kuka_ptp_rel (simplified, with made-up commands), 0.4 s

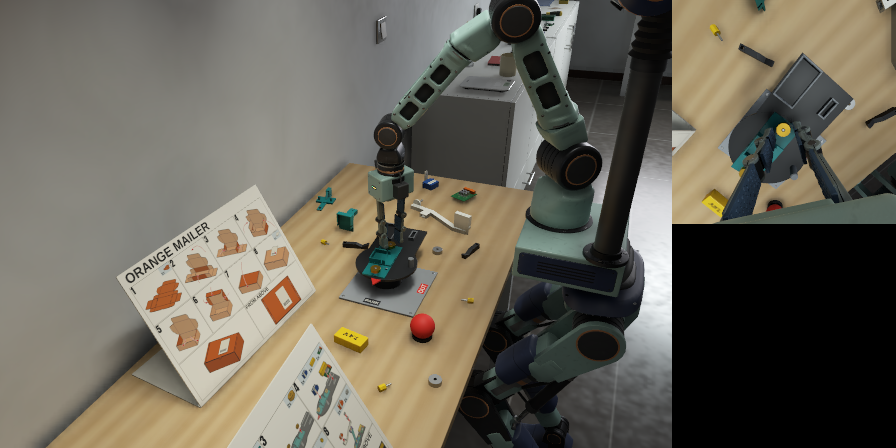R joints -36 21 -20 123 11 38 42, 403 123 101, -1 -1 -100, -56 -83 1, 32. Torso joints 288. Base. Camera -34 1288 865, 39 -77 -50, -90 -43 -4

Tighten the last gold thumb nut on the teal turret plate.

PTP_REL {A1 10.08, A2 -1.04, A3 11.64, A4 0.29, A5 -6.85, A6 -0.85, A7 -44.23}
